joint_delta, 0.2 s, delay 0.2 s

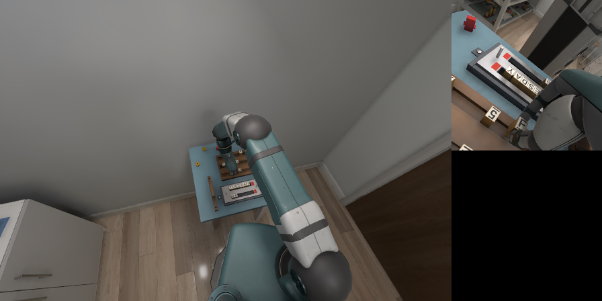R joints -37 70 74 71 -169, 447 264 54, 10 -7 -99, -88 -47 -6, 4, tips 15 33 124, 16 61 125, 7 43 73. Torso joints 760. Base. Head 14 56. Camera 9 191 899, 54 14 -83, 25 -97 0

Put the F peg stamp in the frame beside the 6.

R490413602437625496t502517495i503485495m500500496
